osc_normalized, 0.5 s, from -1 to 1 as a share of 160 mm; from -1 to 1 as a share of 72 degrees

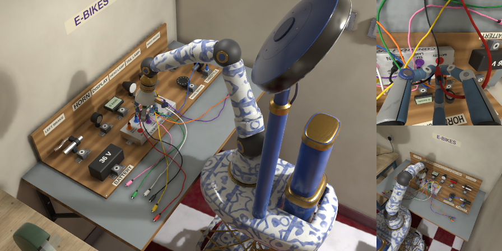R 533 38 124, 10 18 -98, 48 85 21, 8, tips 0 -16 146, 9 5 145, -8 5 145. Base. Camera -315 997 1387, 38 -58 -72, -84 -54 -1

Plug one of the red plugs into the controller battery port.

[0.053, 0.071, -0.146, 0.003, 0.001, -0.003, 1.00, 0.000, 0.000, 0.000, -0.017, 0.004, -0.006, 0.018, 0.004, -0.013, 0.000, 0.000, 0.000]
